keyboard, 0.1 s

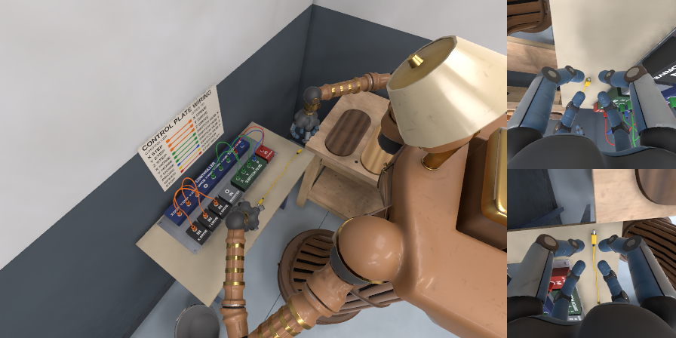R 264 1087 913, 0 100 -1, 7 -1 -100, 42, tips 0 -31 179, 31 0 179, 0 31 179, -31 0 179. L -26 1141 472, 18 87 47, -88 35 -33, 43, tips 0 31 179, 31 0 179, 0 -31 179, -31 0 179. Base. Camera 1221, -1 84 54, 100 1 0

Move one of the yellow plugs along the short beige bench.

R> d3 f19 w2 q1
